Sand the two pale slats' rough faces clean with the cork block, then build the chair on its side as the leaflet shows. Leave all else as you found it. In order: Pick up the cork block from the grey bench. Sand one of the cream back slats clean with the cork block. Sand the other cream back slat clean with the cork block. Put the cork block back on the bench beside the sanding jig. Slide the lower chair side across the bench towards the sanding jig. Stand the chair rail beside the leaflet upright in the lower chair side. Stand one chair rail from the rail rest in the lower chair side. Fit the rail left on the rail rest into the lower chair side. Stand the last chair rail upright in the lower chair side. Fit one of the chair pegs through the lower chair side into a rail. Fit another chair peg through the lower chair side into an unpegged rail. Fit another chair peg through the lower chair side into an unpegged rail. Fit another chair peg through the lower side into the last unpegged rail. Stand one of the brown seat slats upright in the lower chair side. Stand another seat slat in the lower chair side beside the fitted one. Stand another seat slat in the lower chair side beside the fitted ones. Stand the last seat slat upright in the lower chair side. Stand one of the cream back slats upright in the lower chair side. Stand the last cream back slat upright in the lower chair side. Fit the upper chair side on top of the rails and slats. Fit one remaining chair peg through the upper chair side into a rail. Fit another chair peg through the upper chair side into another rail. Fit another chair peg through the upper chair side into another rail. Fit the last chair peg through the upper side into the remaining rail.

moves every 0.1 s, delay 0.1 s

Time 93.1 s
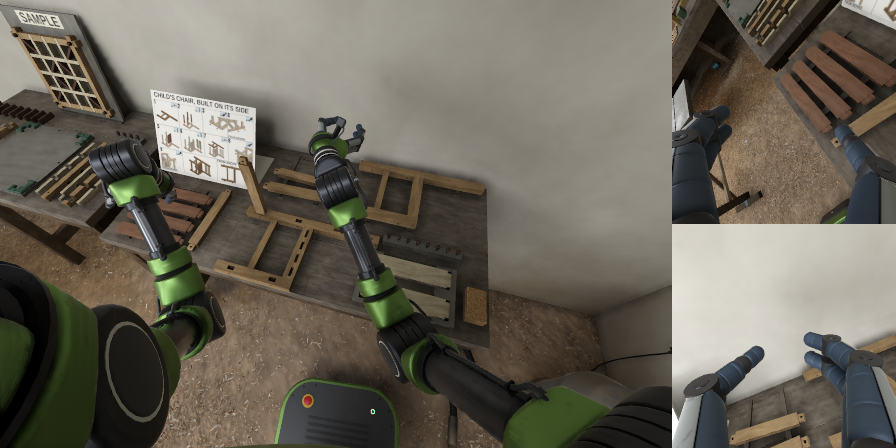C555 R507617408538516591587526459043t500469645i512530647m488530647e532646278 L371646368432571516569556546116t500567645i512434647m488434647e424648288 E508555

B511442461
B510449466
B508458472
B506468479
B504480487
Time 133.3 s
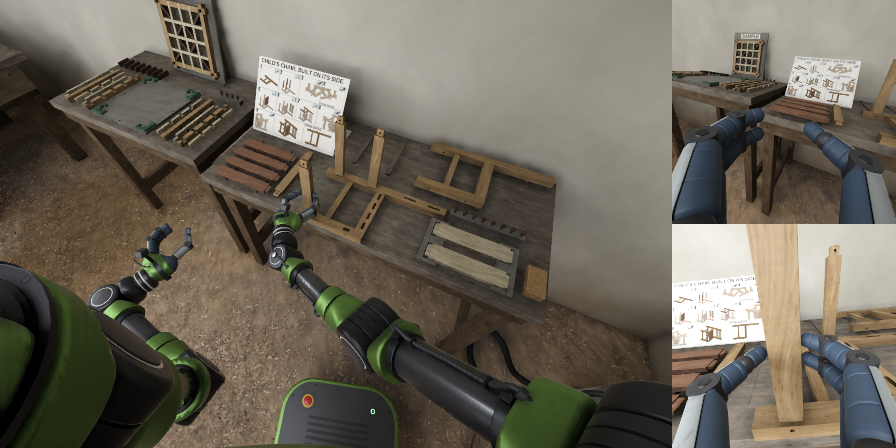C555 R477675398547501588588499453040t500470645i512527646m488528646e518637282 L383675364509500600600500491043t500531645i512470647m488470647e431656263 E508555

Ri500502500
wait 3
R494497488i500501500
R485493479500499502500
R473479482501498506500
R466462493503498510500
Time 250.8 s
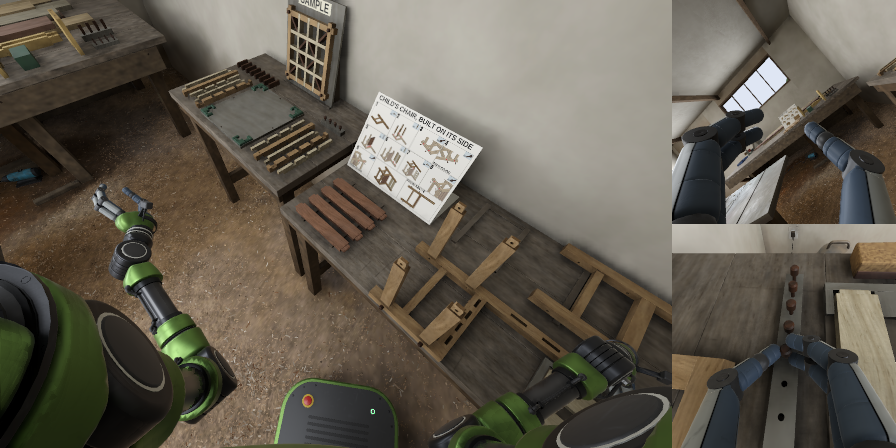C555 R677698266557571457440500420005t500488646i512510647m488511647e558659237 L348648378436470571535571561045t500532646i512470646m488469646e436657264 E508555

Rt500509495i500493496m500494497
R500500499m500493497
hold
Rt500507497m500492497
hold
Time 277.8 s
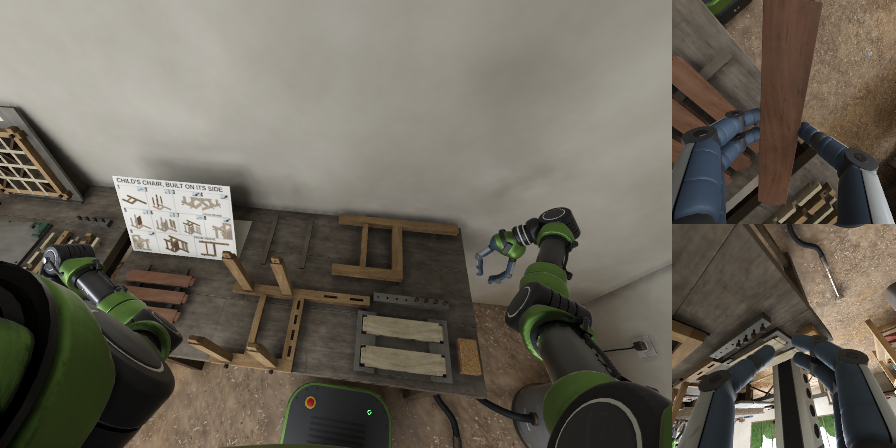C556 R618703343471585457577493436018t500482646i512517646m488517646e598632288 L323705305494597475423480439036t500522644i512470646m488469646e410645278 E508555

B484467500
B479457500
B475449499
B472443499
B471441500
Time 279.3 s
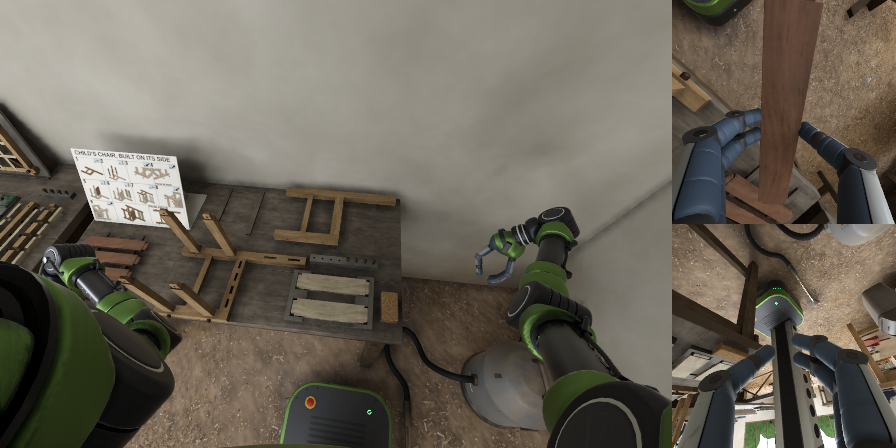C555 R617703344471585457577494436018t500482646i512517646m488517646e596632289 L321704305494597475423480439036t500523644i512470646m488470646e408645280 E508555

hold
hold
hold
hold
hold
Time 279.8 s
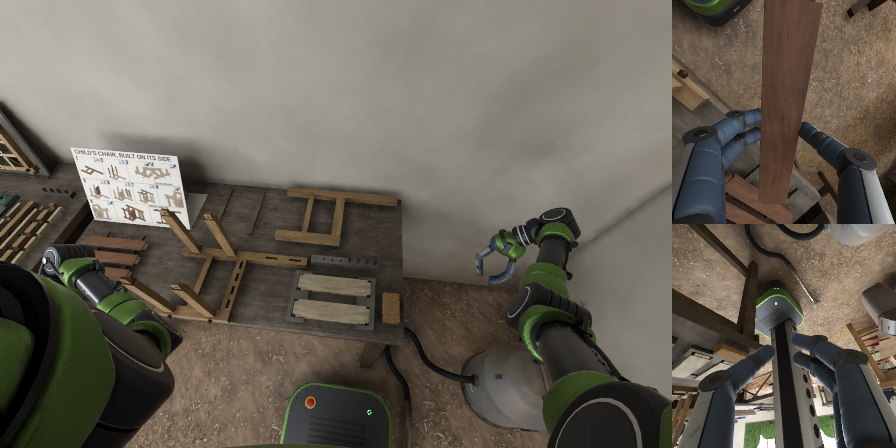C555 R617703343471585457577494436018t500482646i512517646m488517646e597632289 L322704305494597475423480439036t500523644i512470646m488470646e408645279 E508555

L499500500
hold
hold
hold
L504490505496506503500
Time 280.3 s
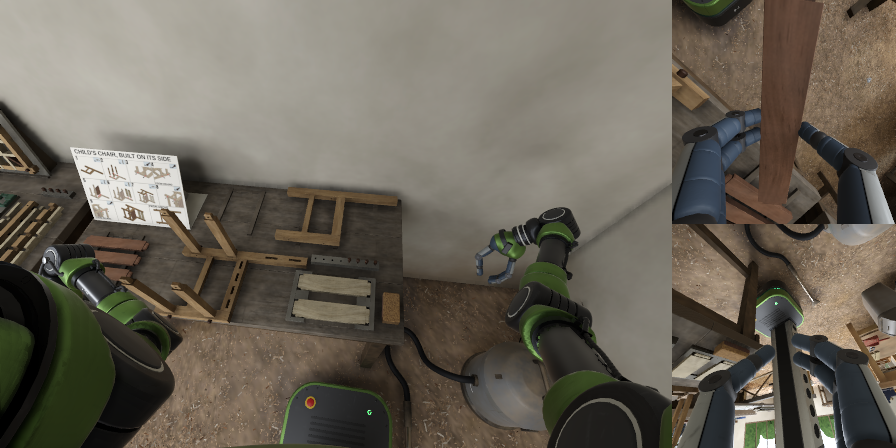C555 R618703343471585457577494436018t500482646i512517646m488517646e597632289 L322705305494597475423480439036t500523644i512470646m488470646e409645279 E508555

L507482512491512505500
L509475518487516507500
L509472520486517508500
L510470522486517508500
L511468523486517508500
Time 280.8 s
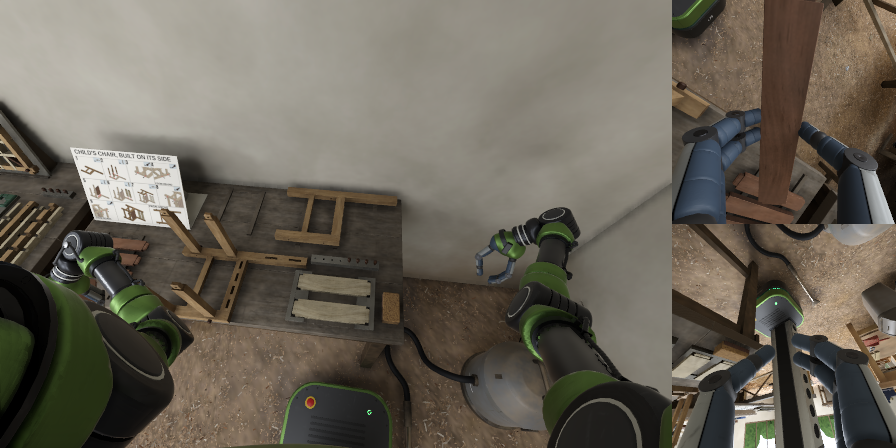C555 R618703343471585457577494436018t500482646i512517646m488517646e597632289 L324695312479590463415464461036t500523644i512470646m488470646e415647281 E508555

L512464525487517509500
L513462526487516510500
L515460528486516510500
L517459529486515511500
L520459529486515511500
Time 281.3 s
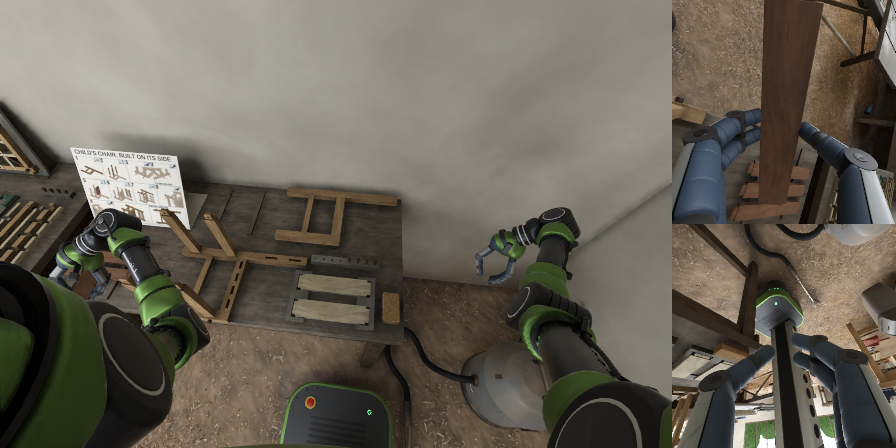C555 R617703343471585457577494436018t500482646i512517646m488517646e597632289 L329679323457577453416447490036t500523644i512470646m488470646e422649283 E508555

L522460527485515511500
L526463525485515511500
L529467523484514510500
L534473521484513510500
L539480519483512509500
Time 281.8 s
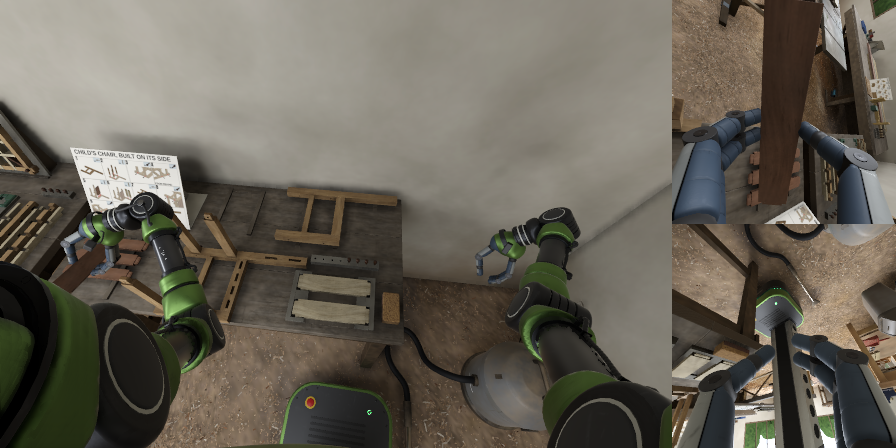C555 R617703343471585457577494436018t500482646i512517646m488517646e597632288 L341663335434556449427436524036t500523644i512470646m488470646e430651283 E508555

L544488516482512509500
L548494514481512508500
L551502512481512507500
L553507510481512507500
L555513508481512506500
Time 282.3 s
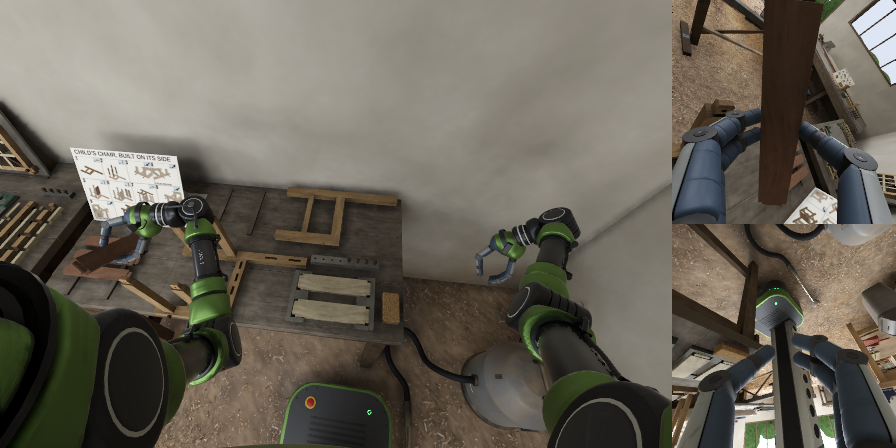C555 R617703343471585457577494436018t500482646i512517646m488517646e597632288 L360661341421535449440438551036t500523644i512470646m488470646e440655277 E508555

L556517506481512506500
L556521504481512506500
L555523503482513506500
L553525503482513506500
L551526503482514506500
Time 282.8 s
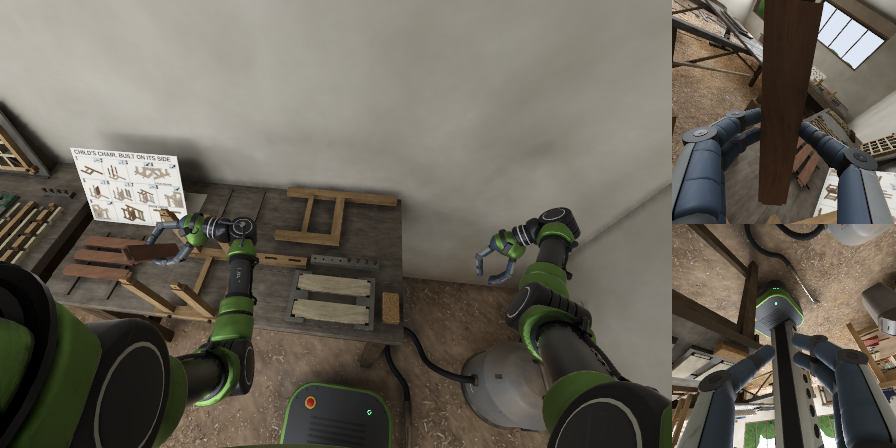C555 R617703343471585457577494436018t500482646i512517646m488517646e597632288 L383669344410515459457451576036t500523644i512470646m488470646e447657268 E508555

L548528505482514505500
L545529508483515505500
L541530512484515504500
L538531516484516503500
L535532522484516502500
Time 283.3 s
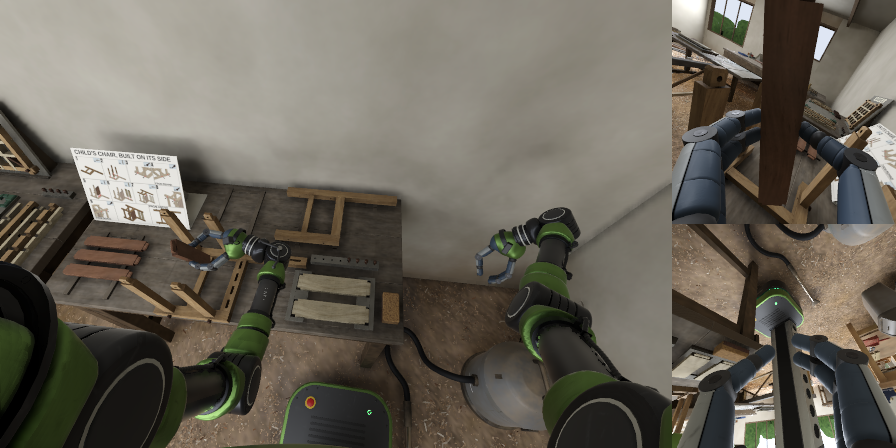C555 R617703343471585457577494436018t500482646i512517646m488517646e597632289 L402681349403499478479471593036t500523644i512470646m488470646e449658264 E508555

L533532528483517500500
L531532533484517499500
L527532535484516497500
L516530532487514497500
L505526526490511497500
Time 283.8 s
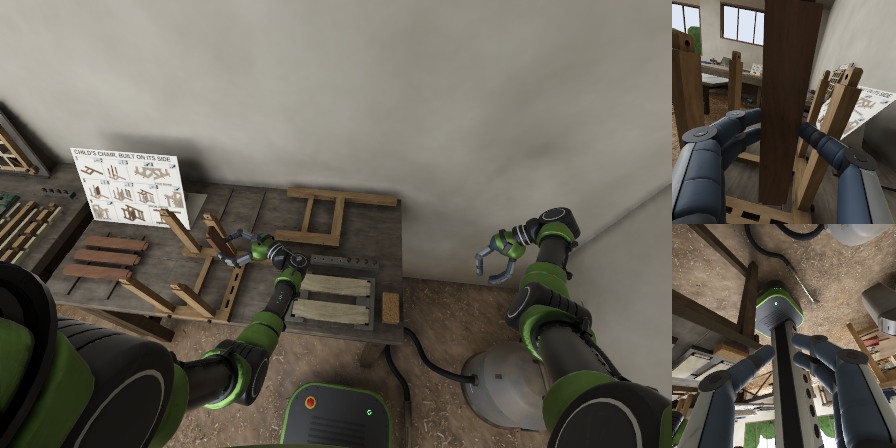C555 R617703343471585457577494436018t500482646i512517646m488517646e596632289 L415695363400497501502494600036t500523644i512470646m488470646e452657271 E508555

L498517516494507498500
hold
hold
hold
hold
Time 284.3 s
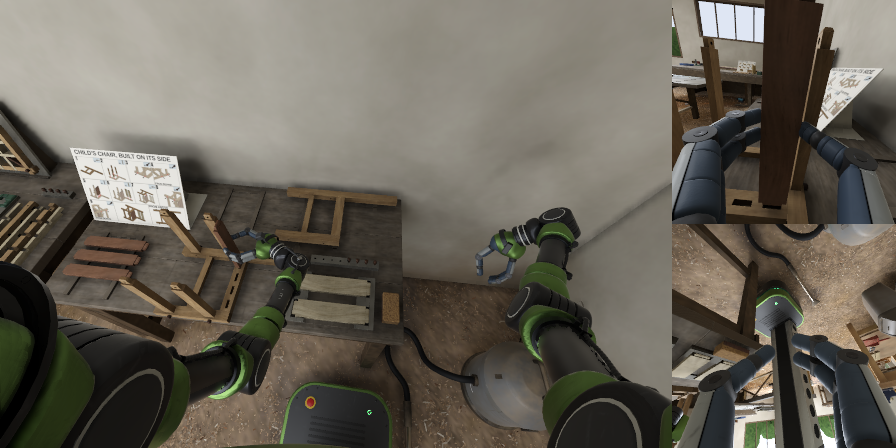C555 R617703343471585457577494436018t500482646i512517646m488517646e597632288 L415700368400499508508499600036t500523644i512470646m488470646e453656273 E508555

hold
hold
L498499499
hold
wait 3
L499501500
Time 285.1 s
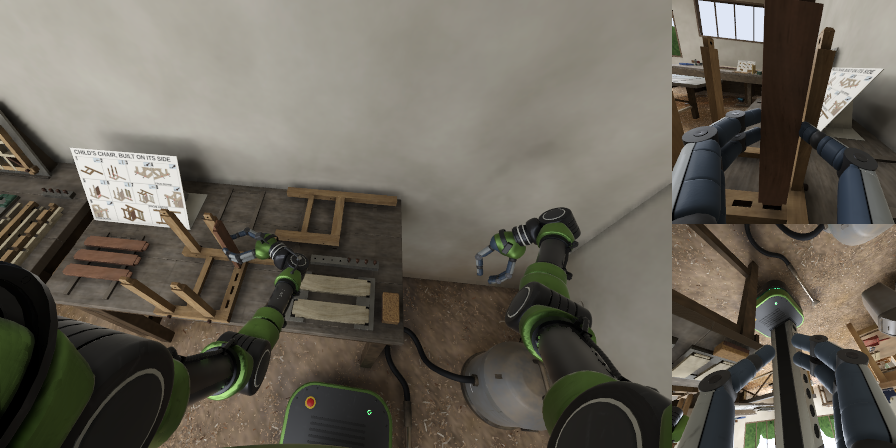C555 R617703343471585457577494436018t500482646i512517646m488517646e597632289 L414699368400499508508499600036t500523644i512470646m488470646e452656273 E508555

L499504500
L499505500
L499506499
L499506499
L499507499
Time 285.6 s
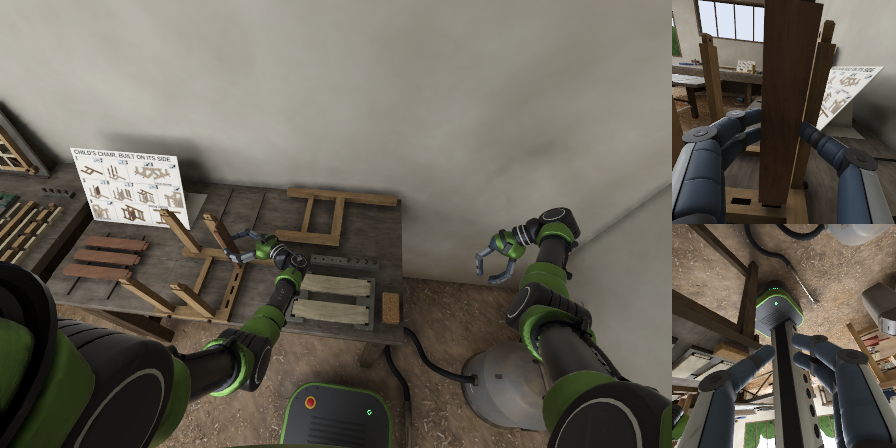C555 R617703343471585457577494436018t500482646i512517646m488517646e597632288 L414702368400499508508499600036t500523644i512470646m488470646e453656275 E508555

L499507499
L499507499
L499506499
L499506499
hold
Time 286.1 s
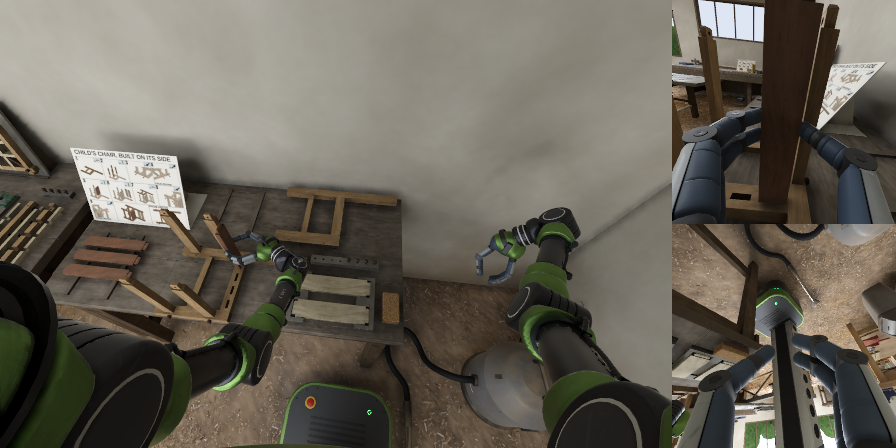C555 R617703343471585457577494436018t500482646i512517646m488517646e597632288 L414705368400499508508499600036t500523644i512470646m488470646e453655277 E508555

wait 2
L499501498t500480493i500518495m500519494
L499501497t500493498i500506499m500507499
Lt500501500i500499500m500499500
Lt500502500i500498500m500498500
Lt500502500i500497500m500497500
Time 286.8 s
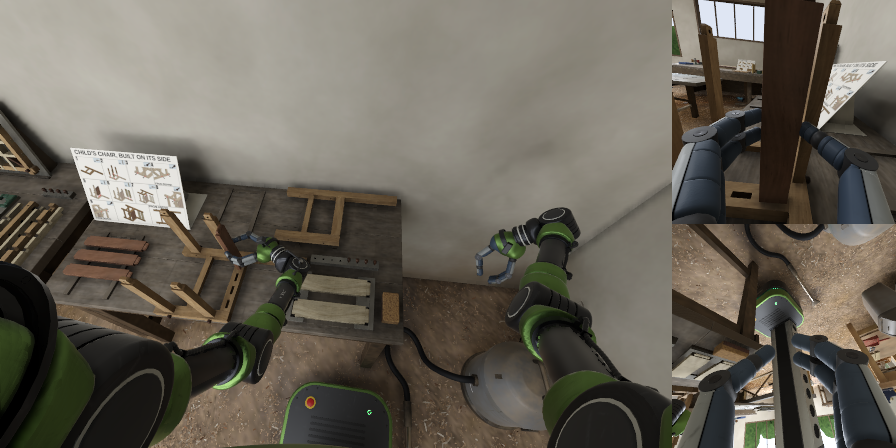C555 R617703343471585457577494436018t500482646i512517646m488517646e596632289 L414705368400499508508499600039t500525645i512469646m488469646e453655277 E508555

Lt500503500i500496500m500496500
Lt500509500i500495500m500495500
Li500498500m500498500
Li500501501m500501501
L506499499t500502501
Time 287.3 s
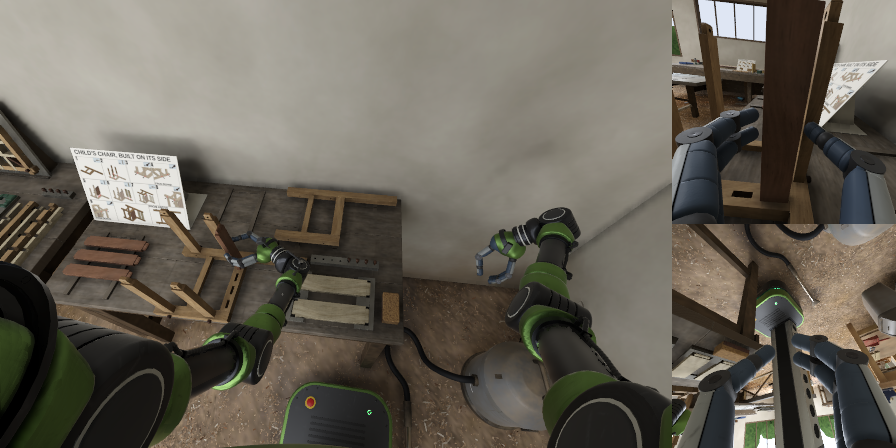C555 R617703343471585457577494436018t500482646i512517646m488517646e596632289 L414705368400499508508499600052t500534645i512465646m488464646e453655277 E508555

L519499498
L526491498503500499500
L523477499509501497500
L514462501515502495500
L507451503519502495500
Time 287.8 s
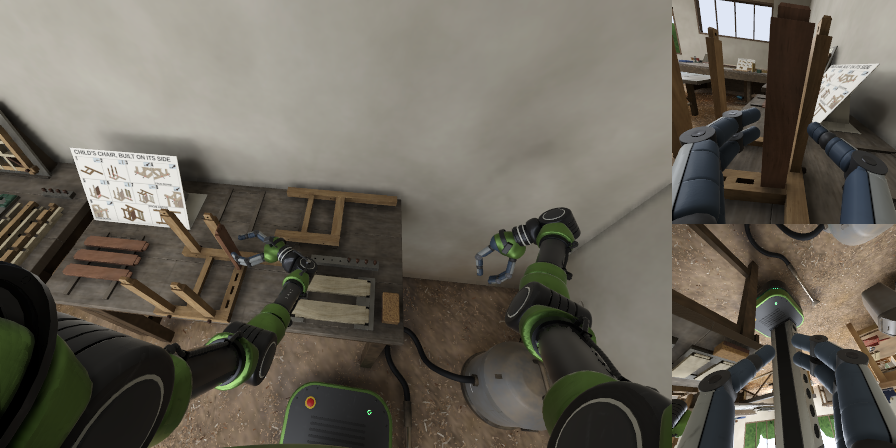C555 R617703343471585457577494436018t500482646i512517646m488517646e596632288 L422700367400502509509491599052t500535646i512466647m488466647e454656274 E508555

L504443504521502495500
L503439505521502495500
L502437506519502495500
L502436506518502496500
L502436506518502496500
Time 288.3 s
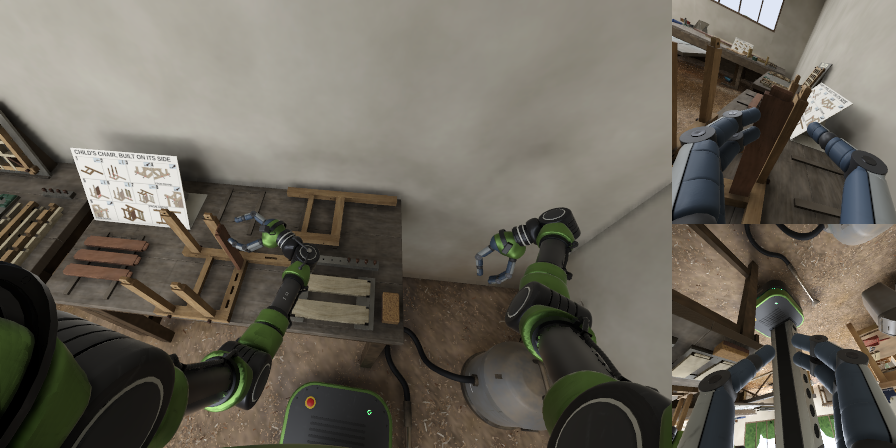C555 R617703343471585457577494436018t500482646i512517646m488517646e597632289 L424675370401507513510462592052t500535646i512466647m488466647e452657266 E508555

L502436506518502496500
L502436505519502496500
L502436505520502495500
L501448504517502496500
L500468502
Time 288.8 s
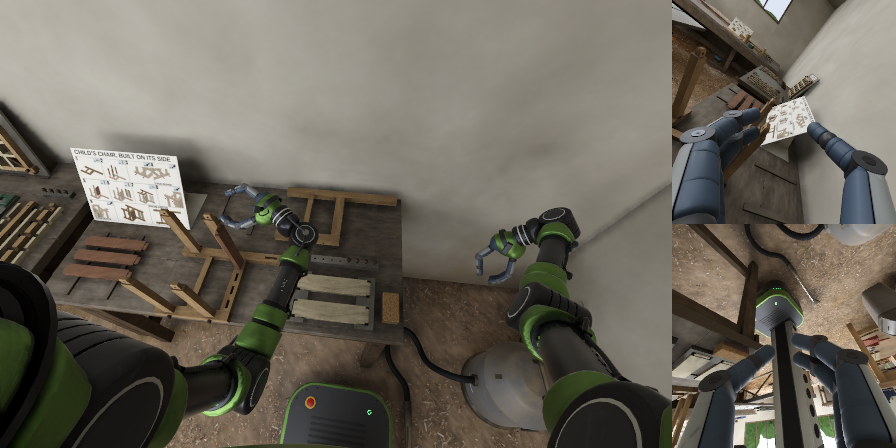C555 R617703343471585457577494436018t500482646i512517646m488517646e597632289 L425651373402509518509440579052t500535646i512466647m488466647e452657267 E508555

hold
L499496499
hold
hold
B500501500
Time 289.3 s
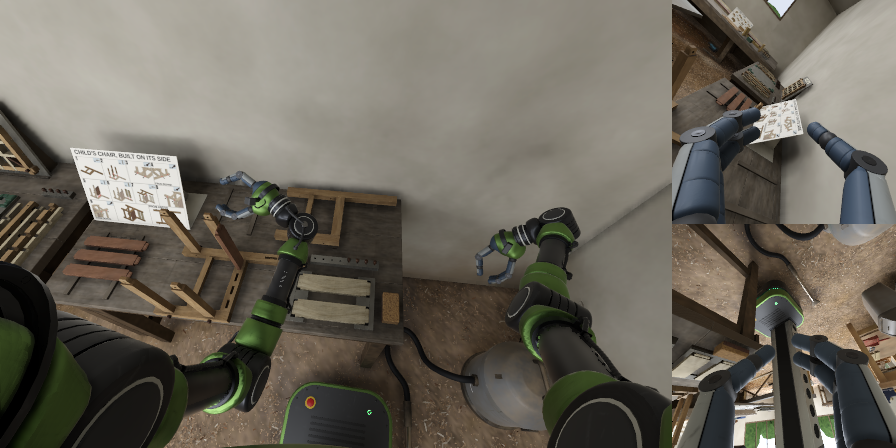C555 R617703343471585457577494436018t500482646i512517646m488517646e596632289 L426645373402509519509435576052t500535646i512466647m488466647e453657267 E508555

B500509500
B500524500
B500540500
B500550500
B500553500
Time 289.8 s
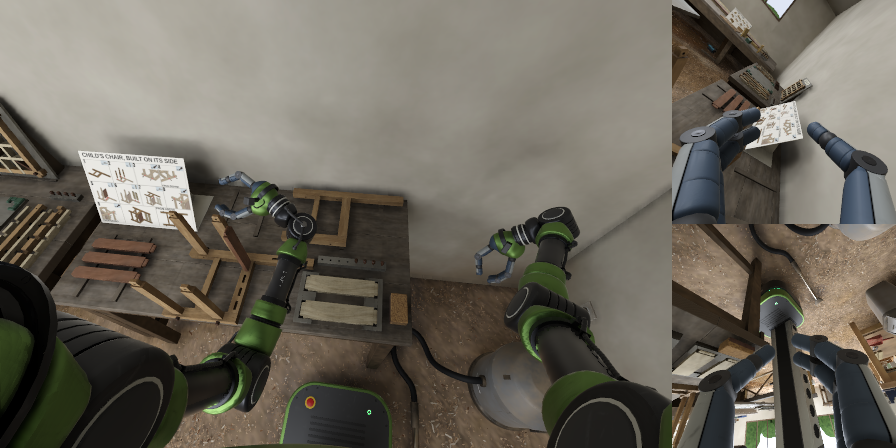C555 R616703343471585457577494436018t500482646i512517646m488517646e597633288 L424645374402509519509435576052t500535646i512466647m488466647e454657267 E508555

B500549501
B500537501
B500520500
L510496498
hold
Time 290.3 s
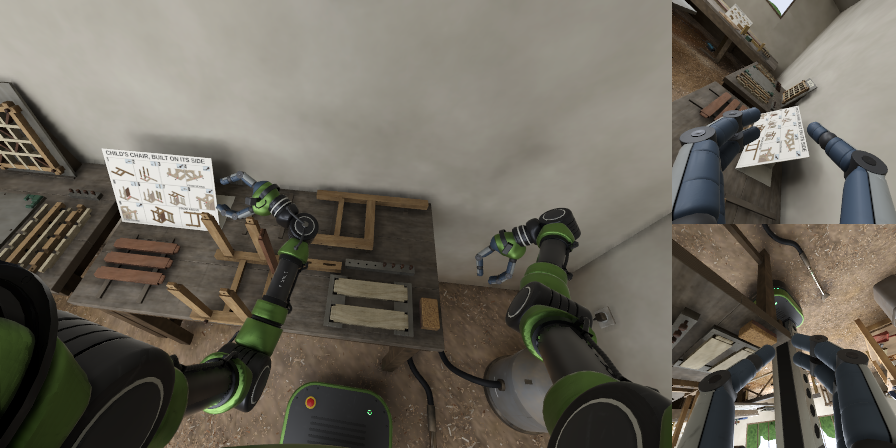C555 R619703342472586457577493436018t500482646i512517646m488517646e600632288 L428645373402509519509435576052t500535646i512466647m488466647e456657267 E508555

hold
hold
hold
hold
hold
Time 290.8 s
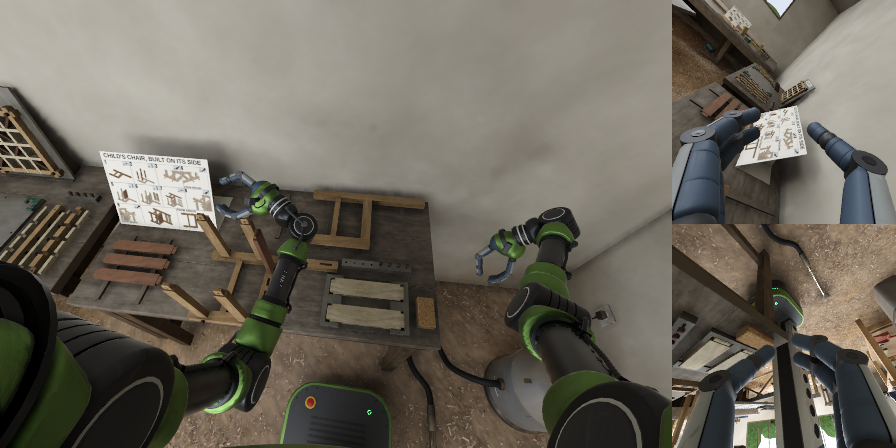C555 R617703343471586457577494436018t500482646i512517646m488517646e597632288 L425645374402509519509435576052t500535646i512466647m488466647e453657267 E508555

hold
hold
hold
hold
hold
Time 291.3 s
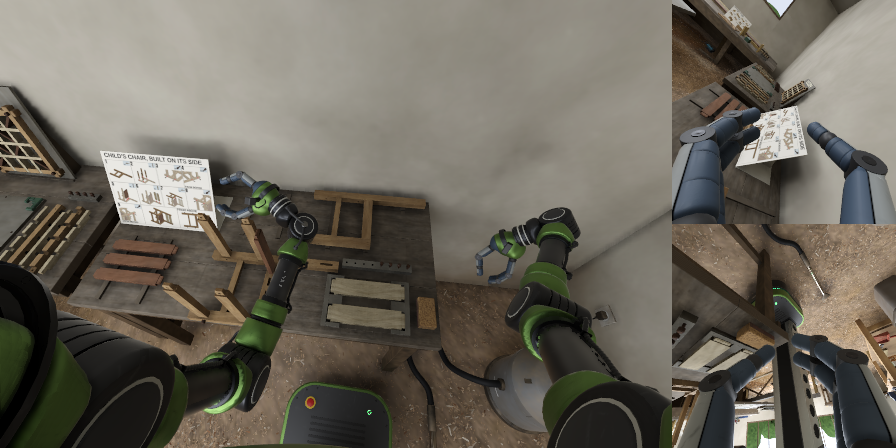C555 R617703343471585457577494436018t500482646i512517646m488517646e596632289 L426645374402509519509435576052t500535646i512466647m488466647e452657267 E508555

L484504494504495496500
L471507489509489492500
L461510486512485489500
L458511485513484488500
L457513484513483487500
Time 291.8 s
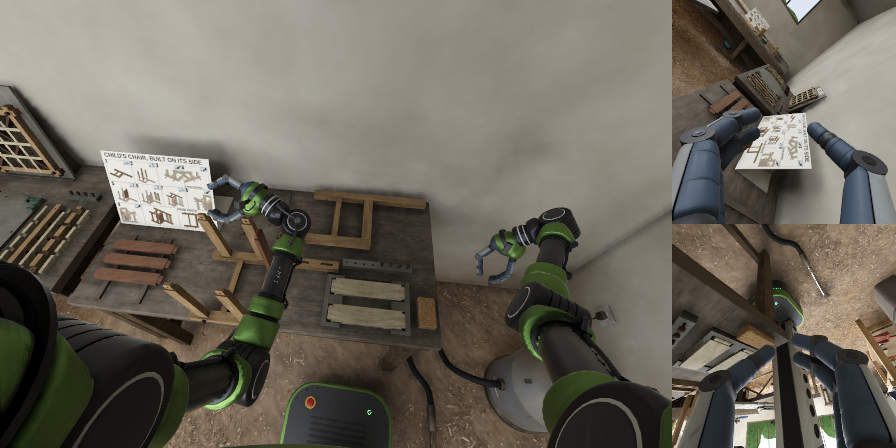C555 R617703343471585457577494436018t500482646i512517646m488517646e596632289 L415648370402518507492427568052t500535646i512466647m488466647e452657270 E508555

L457514484514483487500
L457514484514483487500
L457515484513483488500
L457516484513483488500
L457517484513484488500
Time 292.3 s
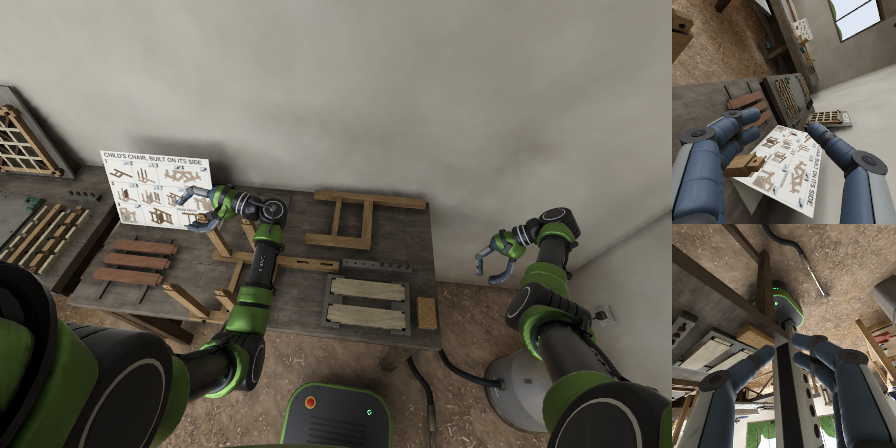C555 R617703343471585457577494436018t500482646i512517646m488517646e597632289 L397655363407536488463420547052t500535646i512466647m488466647e449656275 E508555

L457518484514484487500
L457519483513484487500
L457519484513483488500
L457520484513483488500
L457521484513483488500
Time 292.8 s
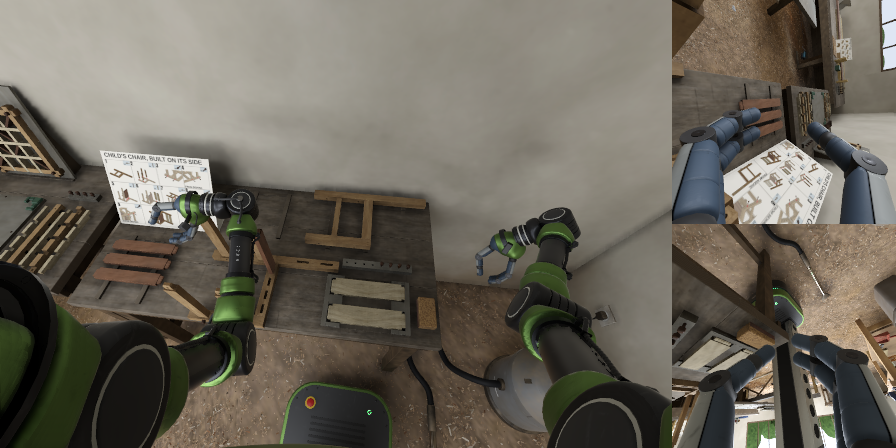C555 R617703343471585457577494436018t500482646i512517646m488517646e597632288 L380664356420555476441422519052t500535646i512466647m488466647e444654280 E508555

L457522483513484487500
L457523483513484487500
L457524483514484488500
L457525483514483488500
L457526482514483488500
